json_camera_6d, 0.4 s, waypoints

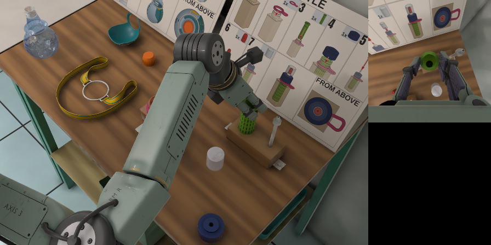R 142 -45 927, 47 30 83, 48 70 -53, 43. Camera 863, 0 -60 -80
{"arm": {"position": [0.142, -0.045, 0.927], "rotation": [0.742, -0.644, -0.187, 0.477, 0.703, -0.528], "gripper": 0.043}}

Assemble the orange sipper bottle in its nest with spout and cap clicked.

{"arm": {"position": [0.130, -0.087, 0.871], "rotation": [0.742, -0.643, -0.187, 0.476, 0.703, -0.528], "gripper": 0.041}}
